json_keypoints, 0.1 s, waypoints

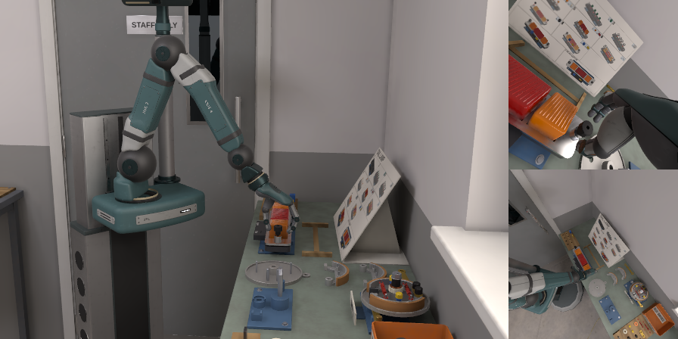R 386 281 77, 1 -1 -100, 77 64 0, 46, tips 15 16 124, 24 77 125, 6 77 126. Base. Camera 1561 -792 627, -75 62 -23, 64 77 1
{"arm": {"points": [385.1, 281.9, 196.6, 360.7, 259.6, 76.6, 411.5, 301.9, 76.6], "thumb": [15.2, 16.1, 124.4], "index": [24.0, 77.3, 125.3], "middle": [6.0, 77.0, 125.7]}, "base": [0.0, 0.0, 0.000]}

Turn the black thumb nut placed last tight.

{"arm": {"points": [391.9, 289.4, 199.7, 366.8, 267.1, 79.7, 418.6, 309.8, 79.7], "thumb": [15.3, 15.6, 124.3], "index": [24.0, 77.2, 125.3], "middle": [6.0, 76.9, 125.7]}, "base": [0.1, 0.0, 0.000]}
